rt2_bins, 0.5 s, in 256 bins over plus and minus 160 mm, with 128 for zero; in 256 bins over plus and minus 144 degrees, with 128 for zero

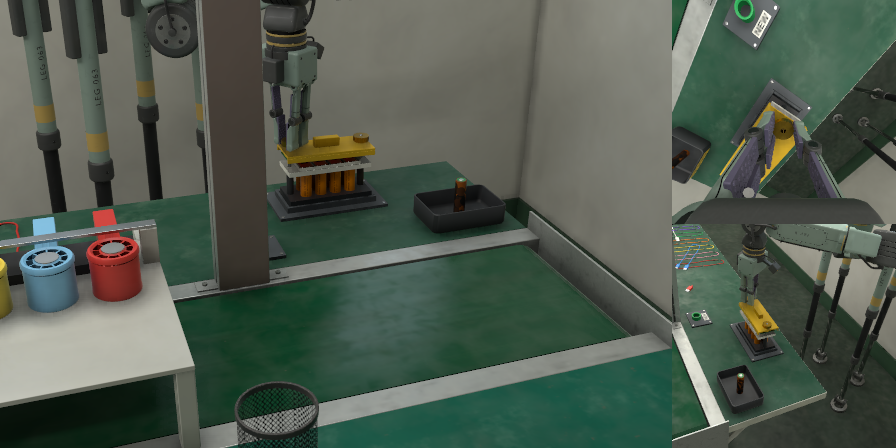R 669 -98 129, 0 0 -100, -98 -17 0, 23. Camera 1673 -971 633, -64 63 -45, 70 72 1

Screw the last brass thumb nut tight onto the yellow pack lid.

0 128 128 124 128 128 128 224
